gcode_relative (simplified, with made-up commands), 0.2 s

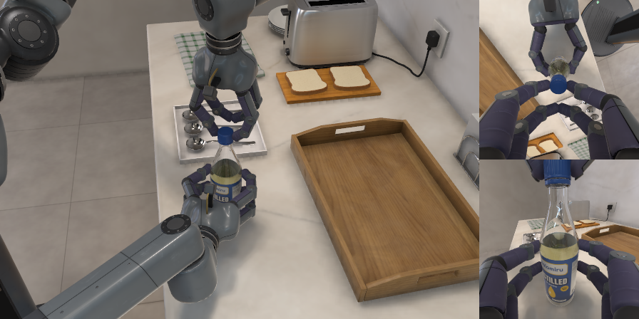R 385 405 106, -40 90 -16, 91 41 0, 57, tips 22 -37 175, 22 39 176, -22 39 176, -22 -38 175. L 376 430 238, -2 8 -100, -95 -30 0, 24, tips 22 20 176, 22 -24 176, -22 -7 171, -22 6 171. Camera 836 -182 838, -43 60 -67, 81 58 0

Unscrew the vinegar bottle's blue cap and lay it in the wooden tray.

T1 G91 G1 X0.0 Y0.0 Z0.0 A0.0 B0.0 C0.0 S42.4
T2 G91 G1 X-2.3 Y-1.4 Z0.9 A0.0 B0.0 C7.4 S9.8
T2 M100 (thumb) -0.1 1.1 1.1
T2 M100 (index) 0.0 -1.0 2.0
T2 M100 (middle) 0.0 -1.1 1.0
T2 M100 (ring) 0.0 1.1 1.1
